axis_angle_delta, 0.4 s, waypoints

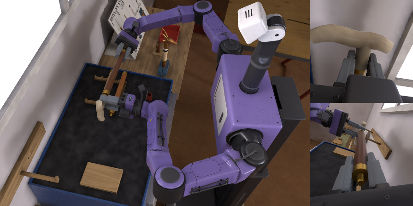R 528 -258 228, 20 98 2, 83 -18 52, 24. L 578 -8 232, 98 -20 -2, 2 -1 100, 25. Base. Camera 428 750 1237, -4 -60 -80, -100 -1 6

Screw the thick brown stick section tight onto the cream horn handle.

right position: -0.1 0.1 0.2; rotation: -0.07 0.99 0.10 2.0; gripper: 1.6
left position: 0.0 0.0 0.1; rotation: -0.98 -0.19 0.05 0.3; gripper: 1.5
base: 0.0 0.0 0.0
